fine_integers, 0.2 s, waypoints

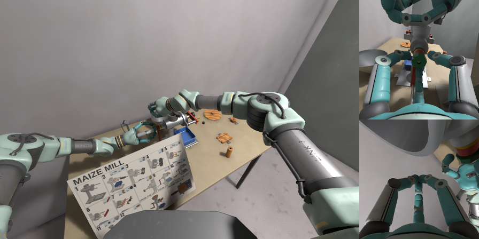R 680 153 1051, 48 69 -54, -83 56 -1, 0, tips 0 -8 146, 6 4 147, -7 3 147. L 617 149 969, 50 -86 0, -66 -39 64, 42, tips 0 29 146, 25 -14 146, -25 -14 146. Base. Camera 113 3 1468, 76 1 -65, 1 -100 0
67988,15328,105113,-10307,19326,5516,0,0,-802,14619,561,389,14700,-735,297,14673,61679,14947,96877,16529,-2906,10881,4186,0,2909,14637,2478,-1440,14622,-2518,-1447,14635,0,0,0

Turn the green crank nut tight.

67973,15339,105113,-10305,19327,5519,0,0,-409,14514,92,148,14448,-271,38,14394,61720,14956,96898,16249,363,7910,4206,0,2853,14644,2484,-1453,14616,-2531,-1447,14630,-4,-11,0
